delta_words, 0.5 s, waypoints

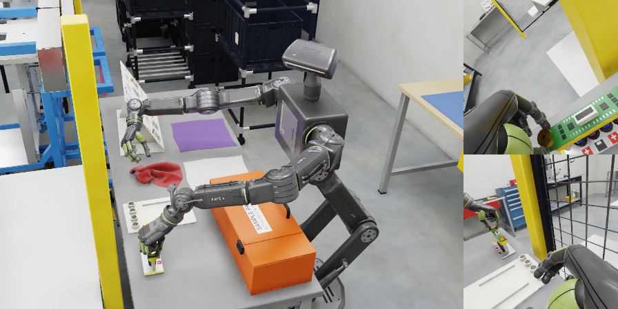R -309 1115 1653, 54 66 -52, -61 -12 -78, 40, tips 15 19 125, 24 74 125, 7 74 125, -10 40 66, -22 39 59. L -214 1160 1187, 0 100 0, 96 0 29, 7, tips 7 -31 125, 24 -62 125, 6 -44 75, -10 -41 67, -21 -40 60. Base. Camera 1257, 2 55 83, 100 -3 0

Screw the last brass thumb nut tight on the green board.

R right 0 tipaway 0 open 1t500500500i500501500m500500500r500501500l500500499 L right 0 cw 1 close 4t489498500i509502500m500500499r500500499l500500499 B500500500
